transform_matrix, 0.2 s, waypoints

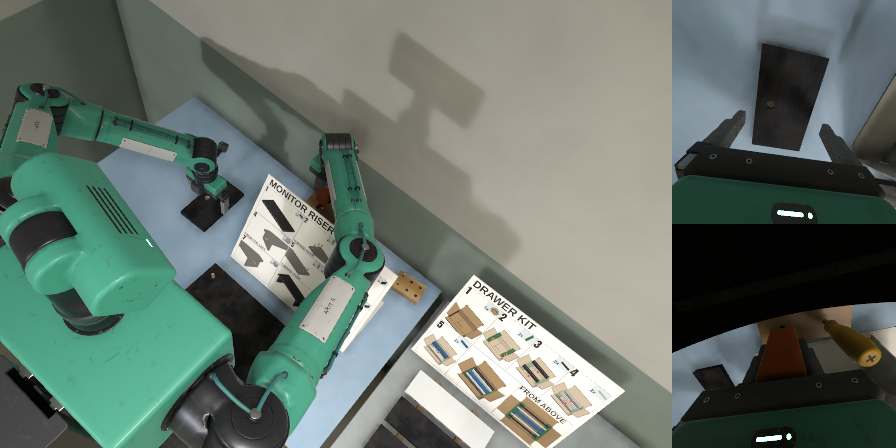R 714 63 159, 0 1 -100, -4 -100 -1, 42. L 517 331 56, 0 -1 -100, 5 -100 1, 110. Base. Camera 14 -324 1378, 45 22 -86, 63 -77 14
right matrix: 0.999 -0.037 0.003 0.714 -0.037 -0.999 0.006 0.063 0.002 -0.006 -1.000 0.159; gripper: 0.042
left matrix: 0.999 0.052 0.000 0.517 0.052 -0.999 -0.008 0.331 0.000 0.008 -1.000 0.056; gripper: 0.110
base: 0.000 0.000 0.000

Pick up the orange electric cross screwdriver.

right matrix: 0.999 -0.038 -0.002 0.713 -0.038 -0.999 0.002 0.063 -0.002 -0.002 -1.000 0.159; gripper: 0.032
left matrix: 0.999 0.052 0.000 0.516 0.052 -0.999 -0.007 0.331 0.000 0.007 -1.000 0.056
